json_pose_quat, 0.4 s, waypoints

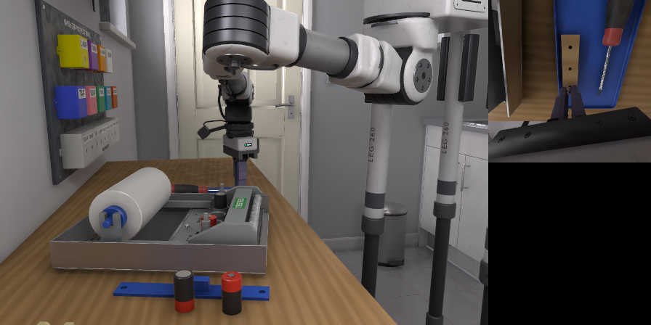R 434 -284 42, -1 0 -100, -10 -99 0, 8. Base. Camera 861 565 278, -45 -87 -19, -89 46 -1
{"arm": {"position": [0.434, -0.284, 0.042], "rotation": [0.001, 0.999, -0.051, -0.006], "gripper": 0.008}, "base": [0.000, 0.000, 0.000]}

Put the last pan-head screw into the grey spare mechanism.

{"arm": {"position": [0.446, -0.278, 0.130], "rotation": [-0.003, 0.998, -0.063, -0.005], "gripper": 0.000}}
